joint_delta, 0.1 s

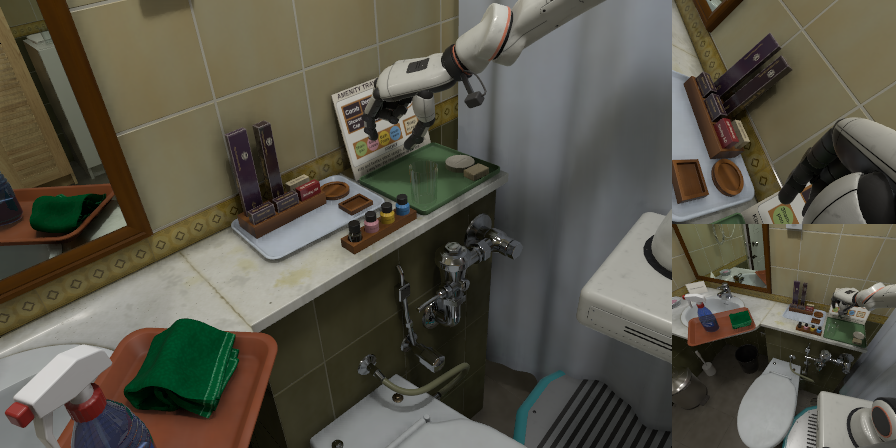R joints -11 -8 130 58 6 -82, 610 127 123, 37 -9 -92, 82 49 29, 32, tips 21 29 176, 21 103 178, 9 62 106, -14 57 94, -30 55 85. Torso joints 390. Base. Camera -34 878 577, 63 -55 -55, -71 -69 -12

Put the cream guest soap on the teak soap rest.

R553488501433610408501t500500500i500500500m500500500r500500500l500500500 B500500500
